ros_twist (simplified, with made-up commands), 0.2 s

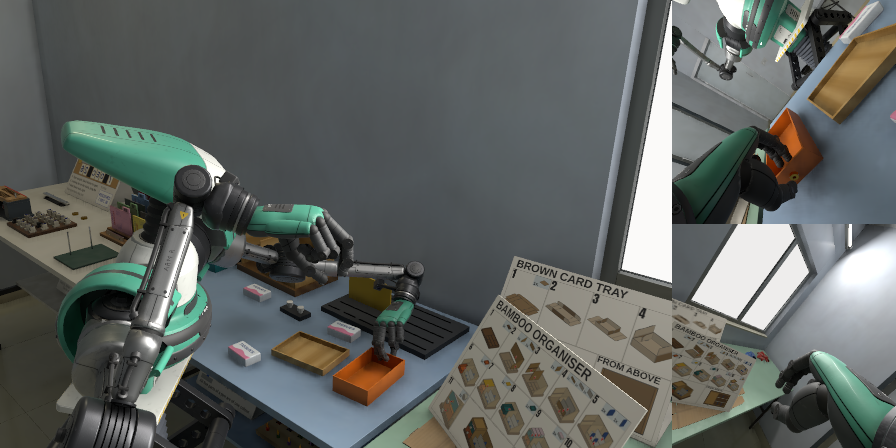R 400 -268 1255, 50 0 -87, 87 1 50, 18, tips 15 30 124, 24 63 125, 7 63 125, -10 41 66, -21 39 59. L 520 261 798, 4 -38 -92, 60 75 -28, 26, tips 14 -27 125, 24 -67 126, 6 -68 125, -10 -40 66, -22 -39 59. Base. Camera 437 -1059 1605, -4 94 -33, 100 4 1

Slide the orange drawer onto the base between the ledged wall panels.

right_twist: {linear: {x: 0.000, y: 0.000, z: 0.000}, angular: {x: 0.00, y: 0.00, z: 0.00}}
right_gripper: {position: 0.018}
right_thumb: {thumb_x: 0.000, thumb_y: 0.000, thumb_z: 0.000}
right_index: {index_x: 0.000, index_y: 0.000, index_z: 0.000}
right_middle: {middle_x: 0.000, middle_y: 0.000, middle_z: 0.000}
right_ring: {ring_x: 0.000, ring_y: 0.000, ring_z: 0.000}
right_little: {little_x: 0.000, little_y: 0.000, little_z: 0.000}
left_twist: {linear: {x: 0.002, y: 0.000, z: -0.028}, angular: {x: 0.00, y: 0.00, z: 0.00}}
left_gripper: {position: 0.025}
left_thumb: {thumb_x: 0.000, thumb_y: 0.000, thumb_z: 0.000}
left_index: {index_x: 0.000, index_y: 0.000, index_z: 0.000}
left_middle: {middle_x: 0.000, middle_y: 0.000, middle_z: 0.000}
left_ring: {ring_x: 0.000, ring_y: 0.000, ring_z: 0.000}
left_little: {little_x: 0.000, little_y: 0.000, little_z: 0.000}
cmd_vel: {linear: {x: 0.000, y: 0.000}, angular: {z: 0.00}}
